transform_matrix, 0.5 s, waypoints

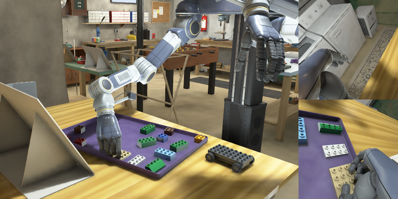R 593 55 978, -12 4 -99, 35 93 -1, 15, tips 17 25 106, 17 67 108, 6 43 74, -10 40 66, -21 39 59. L 406 402 1299, 15 -7 -99, -39 -92 1, 96, tips 15 12 123, 21 -106 124, 4 -106 125, -13 -107 122, -28 -104 102. Base. Camera 1008 854 1426, -54 -80 -27, -83 56 1
right matrix: -0.928 0.355 -0.115 0.593 0.353 0.935 0.037 0.055 0.121 -0.006 -0.993 0.978; gripper: 0.015; thumb: 0.017 0.025 0.106; index: 0.017 0.067 0.108; middle: 0.006 0.043 0.074; ring: -0.010 0.040 0.066; little: -0.021 0.039 0.059
left matrix: 0.909 -0.391 0.147 0.406 -0.385 -0.920 -0.070 0.402 0.162 0.007 -0.987 1.299; gripper: 0.096; thumb: 0.015 0.012 0.123; index: 0.021 -0.106 0.124; middle: 0.004 -0.106 0.125; ring: -0.013 -0.107 0.122; little: -0.028 -0.104 0.102
base: 0.000 0.000 0.000

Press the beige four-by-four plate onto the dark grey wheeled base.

right matrix: -0.927 0.355 -0.117 0.592 0.353 0.935 0.036 0.054 0.122 -0.008 -0.992 0.989; gripper: 0.000; thumb: 0.018 0.031 0.104; index: 0.018 0.060 0.105; middle: 0.006 0.043 0.069; ring: -0.010 0.040 0.061; little: -0.020 0.040 0.055
left matrix: 0.909 -0.391 0.147 0.406 -0.385 -0.920 -0.068 0.402 0.162 0.005 -0.987 1.299
